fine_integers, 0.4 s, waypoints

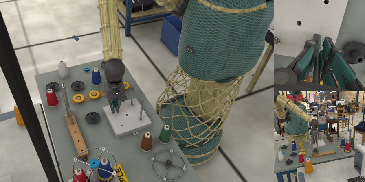R 695 11 66, 0 0 -100, 94 -34 0, 8. Base. Camera 1147 662 980, -47 -52 -71, -78 62 6
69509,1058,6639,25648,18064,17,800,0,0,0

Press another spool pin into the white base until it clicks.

69526,1036,6815,25650,18066,17,3371,11,0,-1
